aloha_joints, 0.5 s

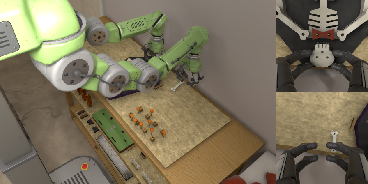R joints -6 45 1 55 135 127 39, 653 -136 86, 0 0 -100, -20 98 0, 19, tips 18 -17 131, 18 18 131, -18 17 130, -18 -17 130. L joints -9 42 11 40 143 113 62, 651 103 44, 0 0 -100, 1 100 0, 48, tips 18 32 134, 18 -31 131, -18 -31 131, -18 31 131. Torso joints 783. Base. Camera -52 -669 893, 42 55 -72, 80 -60 2
[-0.165, 0.734, 0.186, 0.695, 2.499, 1.964, 1.082, 0.38, 0.018, 0.032, 0.134, 0.018, -0.031, 0.131, -0.018, -0.031, 0.131, -0.018, 0.031, 0.131, -0.108, 0.790, 0.026, 0.965, 2.350, 2.225, 0.687, 0.15, 0.018, -0.017, 0.131, 0.018, 0.018, 0.131, -0.018, 0.017, 0.130, -0.018, -0.017, 0.130, 0.783, 0.000, 0.000, 0.000]

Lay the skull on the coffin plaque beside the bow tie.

[-0.165, 0.745, 0.157, 0.681, 2.521, 1.919, 1.104, 0.26, 0.018, 0.030, 0.134, 0.018, -0.029, 0.131, -0.018, -0.029, 0.131, -0.018, 0.030, 0.131, -0.108, 0.790, 0.026, 0.966, 2.350, 2.225, 0.687, 0.15, 0.018, -0.018, 0.131, 0.018, 0.018, 0.131, -0.018, 0.017, 0.130, -0.018, -0.017, 0.130, 0.783, 0.000, 0.000, 0.000]
